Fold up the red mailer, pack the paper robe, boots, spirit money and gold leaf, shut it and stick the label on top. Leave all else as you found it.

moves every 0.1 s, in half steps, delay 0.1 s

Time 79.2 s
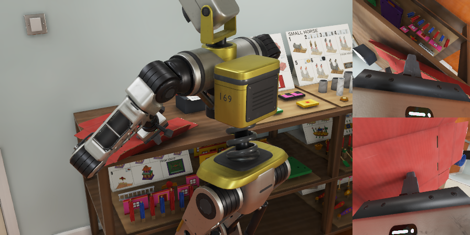C523 R450675623461586467436449442000e543629635 L471666597515581557425546453000e428632504

L463490539491500493500
L463502537491498493500
L464510535493498493500
L468518531
L469522526
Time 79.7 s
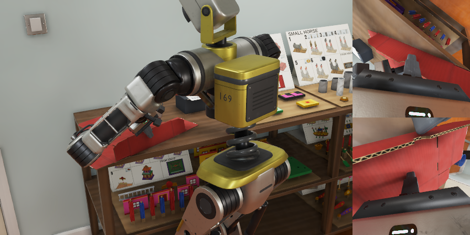C523 R450675623461586467436449442000e543629635 L462665607521584550428548450000e424629513

L476526519
L482528515
L485526510
R504514497499498496500 L489524508
L496508499
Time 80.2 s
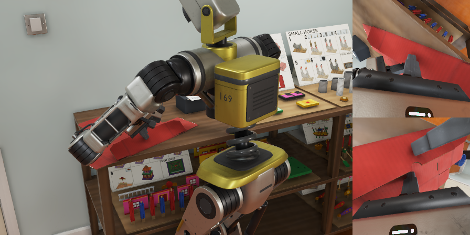C523 R450675623461586467436449442000e543629635 L459668610522583551428549451000e425629514

L507488489
L517472477
L522462473
L524452472495500497500
R506508499499502496510 L520448473491496493510
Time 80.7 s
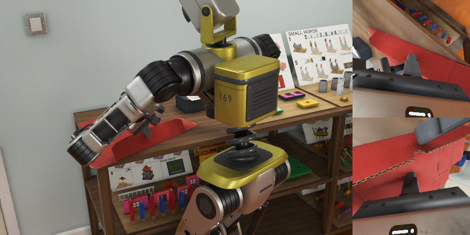C523 R450675623462586467436449442000e543629635 L462663606521584551428548450000e424628513

R514478502501510494506 L493454467487472492508
R532446510503524490510 L466466460483446494510
R558426522504552485500 L453476452481428495500e494492485
R583428531505578479507 L450480446479418495508e497494492
R597438533507592475500 L452488446477412495500e502502502
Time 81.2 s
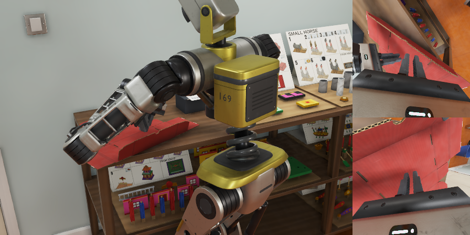C523 R457665625462589476423455455010e549627639 L459652597510589545453544424012e422626511

R601444530506594473508 L456498447475412495507
R604460522506594473500 L460504447475412495500e498498516
R607476512506594473507e528484514 L464506446477412495506e480474515
R605490502507592475500e526462529 L467506448477414495500e474462514
R598498497507586477500e520462528 L471504451479420495500e485478510
